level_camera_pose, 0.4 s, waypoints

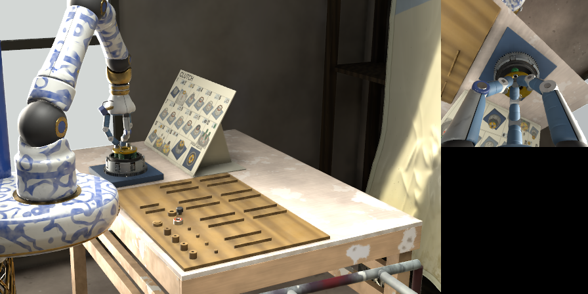R -300 583 2013, 0 100 0, -57 0 82, 8, tips 0 -11 146, 12 6 146, -10 6 146. Base. Camera 708, 0 29 96, 100 -1 0
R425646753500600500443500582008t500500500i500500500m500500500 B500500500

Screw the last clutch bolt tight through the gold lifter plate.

R425646754500600501443499582000t500506497i494495496m507497496
